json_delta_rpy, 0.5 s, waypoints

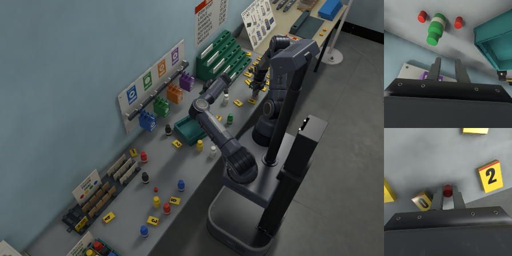R 294 -507 16, 0 0 -100, -34 -94 0, 19. L 536 -191 127, 60 15 -79, -41 90 -14, 30. Base. Camera -203 1014 1533, 35 -53 -77, -83 -56 0

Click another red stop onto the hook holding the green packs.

{"right": {"position": {"x": -0.1, "y": 0.0, "z": 0.2}, "rotation": {"roll": -0.1, "pitch": -0.1, "yaw": 0.0}, "grip": 0.00}, "left": {"position": {"x": -6.6, "y": -0.4, "z": -53.8}, "rotation": {"roll": -9.3, "pitch": 30.8, "yaw": 8.4}}, "base": {"forward": -0.1, "left": 0.0, "turn_left": 0.0}}
